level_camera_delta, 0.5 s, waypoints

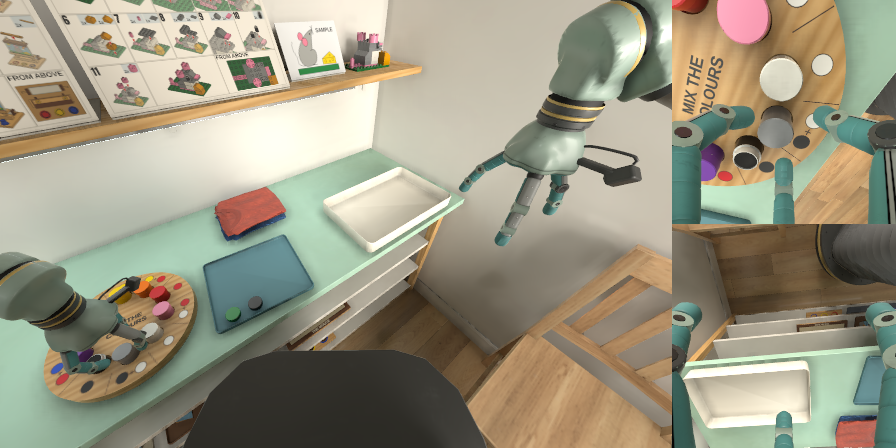R 302 268 320, 0 100 0, -100 0 -1, 142, tips 0 -82 147, 71 41 147, -71 41 147. L -451 527 178, 0 100 0, 100 0 2, 57, tips 0 37 147, 32 -19 146, -32 -18 147. Base. Camera 1383, 0 69 72, 100 0 0

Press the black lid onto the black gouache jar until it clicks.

R501501501500500500500 L620500570500500500489t500494500i495503500m504503500 B500499500
